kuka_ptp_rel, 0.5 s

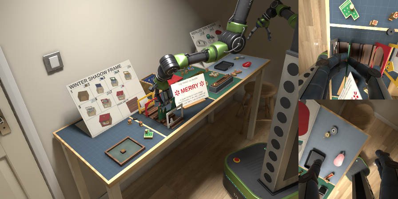R joints 15 -2 105 40 -84 106, 501 -256 1016, 13 0 -99, -51 -86 -6, 126, tips 0 -75 146, 12 74 147, -12 74 147. L joints 91 11 79 34 -77 108, 125 695 942, -6 -2 -100, 92 39 -6, 0, tips 0 6 145, 12 -8 147, -12 -8 146. Torso joints 827. Base. Camera -852 1083 1590, 82 -26 -51, -36 -93 -9

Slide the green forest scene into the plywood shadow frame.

R: PTP_REL {A1 -0.08, A2 0.02, A3 0.00, A4 -0.05, A5 0.03, A6 0.07}
L: PTP_REL {A1 -6.32, A2 3.13, A3 10.06, A4 -2.88, A5 -7.78, A6 13.00}
